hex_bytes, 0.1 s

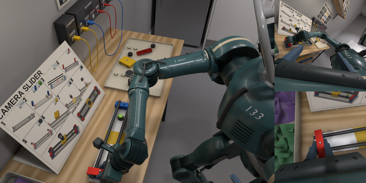R -116 743 352, -53 84 12, 18 -3 98, 23. L 151 484 178, -33 13 94, 84 -42 35, 110. Base. Camera 792, 0 71 70, 100 0 0

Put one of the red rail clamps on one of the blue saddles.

8018197FA7F2801810FFF800800800800800800000800800800
